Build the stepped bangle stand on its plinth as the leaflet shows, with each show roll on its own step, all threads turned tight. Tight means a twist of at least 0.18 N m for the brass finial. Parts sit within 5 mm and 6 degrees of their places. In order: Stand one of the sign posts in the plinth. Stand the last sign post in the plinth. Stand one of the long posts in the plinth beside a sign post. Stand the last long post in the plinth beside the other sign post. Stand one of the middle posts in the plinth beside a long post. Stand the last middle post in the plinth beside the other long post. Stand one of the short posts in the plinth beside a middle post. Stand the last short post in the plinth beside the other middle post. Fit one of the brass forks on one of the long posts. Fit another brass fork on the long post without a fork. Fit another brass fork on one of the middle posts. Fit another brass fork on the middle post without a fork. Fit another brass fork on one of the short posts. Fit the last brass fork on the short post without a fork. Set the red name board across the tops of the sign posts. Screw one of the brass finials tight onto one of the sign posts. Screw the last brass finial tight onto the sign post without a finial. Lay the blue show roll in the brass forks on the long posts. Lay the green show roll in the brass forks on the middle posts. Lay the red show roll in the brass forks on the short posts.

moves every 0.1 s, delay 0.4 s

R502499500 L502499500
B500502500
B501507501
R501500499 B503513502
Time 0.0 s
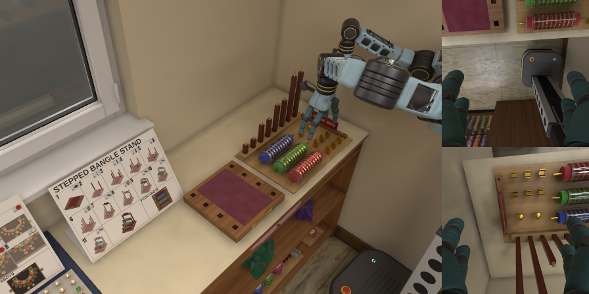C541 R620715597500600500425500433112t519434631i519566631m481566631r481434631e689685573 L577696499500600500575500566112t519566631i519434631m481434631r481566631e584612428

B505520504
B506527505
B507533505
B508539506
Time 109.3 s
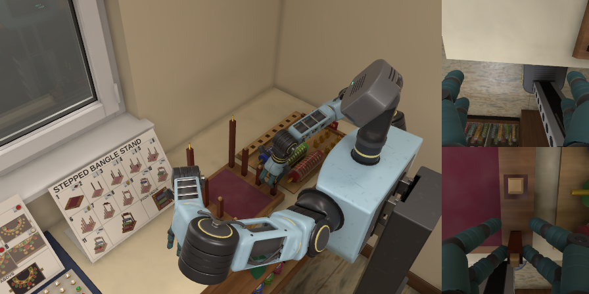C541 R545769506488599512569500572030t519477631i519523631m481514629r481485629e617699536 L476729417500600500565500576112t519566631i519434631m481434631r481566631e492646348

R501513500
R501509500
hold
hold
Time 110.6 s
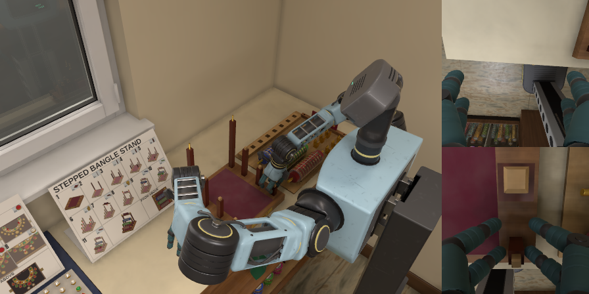C541 R545775506488599512569500572030t519477631i519523631m481519628r481480628e617702535 L476729417500600500565500576112t519566631i519434631m481434631r481566631e492646348

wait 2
R503489498
R504477497
R506462495
R510454497
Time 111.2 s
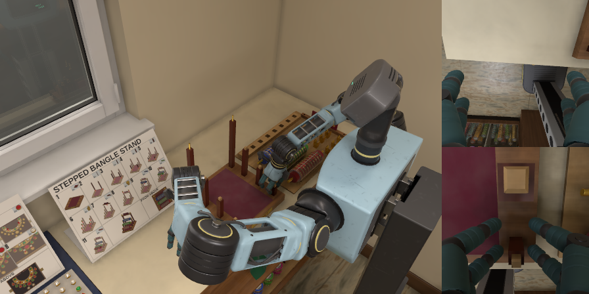C541 R545775506488598512569500572030t519477631i519523631m481523631r481477631e617702535 L476729417500600500565500576112t519566631i519434631m481434631r481566631e492646348

R521461510
R534474526
R543488539
R547496546501501500500
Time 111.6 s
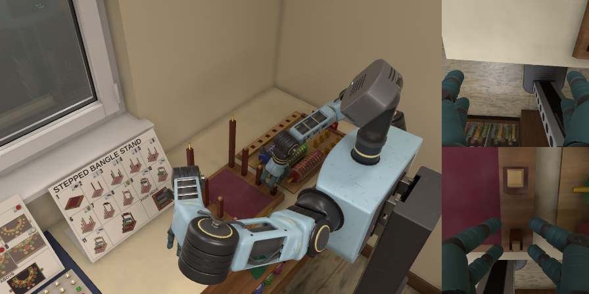C541 R546767505487598512569500572030t519477631i519523631m481523631r481477631e618699536 L476729417500600500565500576112t519566631i519434631m481434631r481566631e492646348

R545501550502501501500
R543503552503500502500
R539504554503500503500
R537505556504500504500
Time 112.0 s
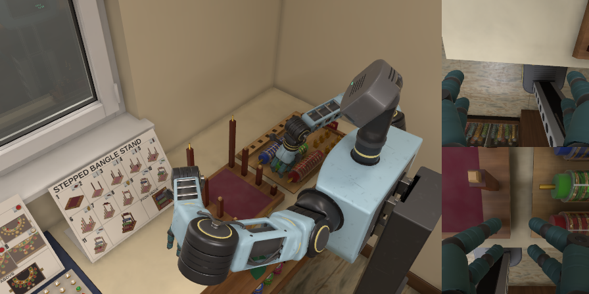C541 R557759513487598512569500572030t519477631i519523631m481523631r481477631e630692537 L476729417500600500565500576112t519566631i519434631m481434631r481566631e492646348

R536505557505501505500
R537506557505501505500
R537505556505500505500
R536506556505500504500
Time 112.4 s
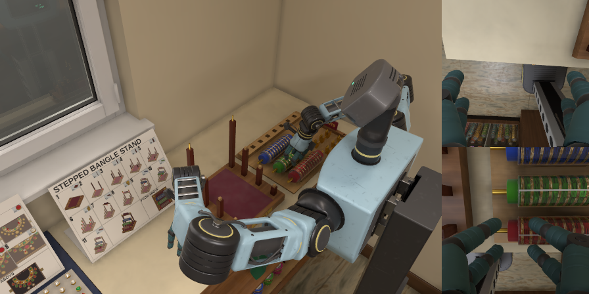C541 R571760531484598515569500572030t519477631i519523631m481523631r481477631e651685532 L476729418500600500565500576112t519566631i519434631m481434631r481566631e492646348

R536506556505500504500
R536508556505500504500
R535511552505501504500
R533515546504501503500
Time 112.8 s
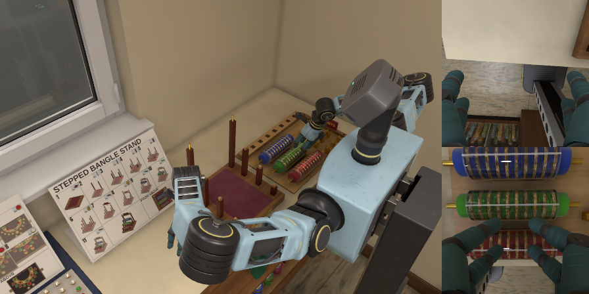C541 R583762550479596519570501572030t519477631i519523631m481523631r481477631e662679525 L476729418500600500565500576112t519566631i519434631m481434631r481566631e492646348

R529518538503501502500
R525519529502500501500
R519517521
R514514513
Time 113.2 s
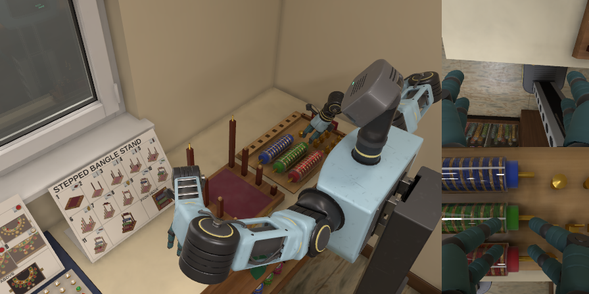C541 R595765569474594524570501572030t519477631i519523631m481523631r481477631e666676522 L476729418500600500565500576112t519566631i519434631m481434631r481566631e492646348

R508508507
hold
hold
hold
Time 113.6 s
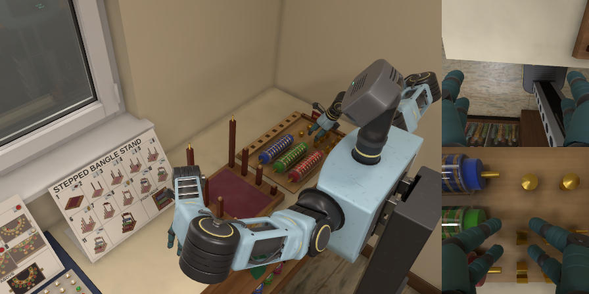C541 R603772579473593525570500572030t519477631i519523631m481523631r481477631e666677522 L477729418500600500565500576112t519566631i519434631m481434631r481566631e492646348

hold
hold
hold
R499499498
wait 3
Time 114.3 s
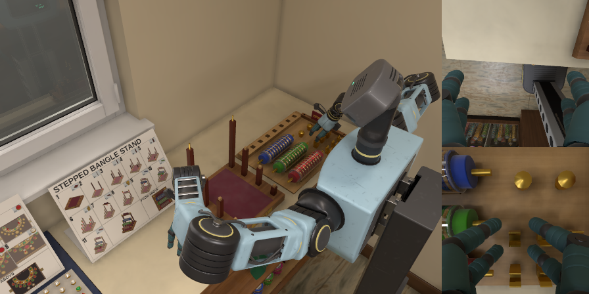C541 R604773580473593526570500572030t519477631i519523631m481523631r481477631e665678523 L477729418500600500565500576112t519566631i519434631m481434631r481566631e492646348

hold
R499506500
R498512501
R496517502
R496518502
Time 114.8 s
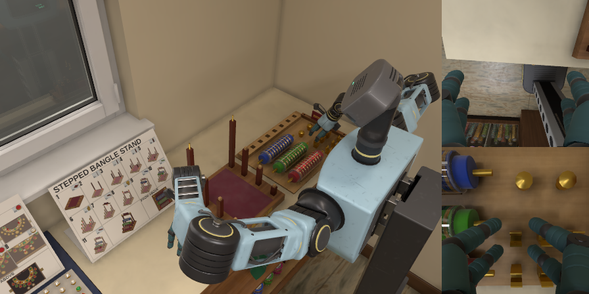C541 R604773580473593526570500572030t519477631i519523631m481523631r481477631e665678523 L477729418500600500565500576112t519566631i519434631m481434631r481566631e492646348

R497516502500499500500
R498512502
R499507500
R500503500501500500500
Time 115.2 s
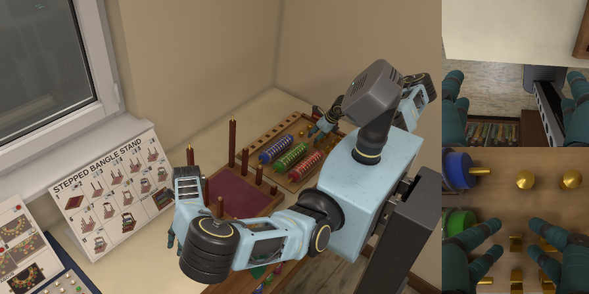C541 R603777580473593526570500572030t519477631i519523631m481523631r481477631e663680524 L477729418500600500565500576112t519566631i519434631m481434631r481566631e492646348

hold
hold
hold
Rm500494501r500508500
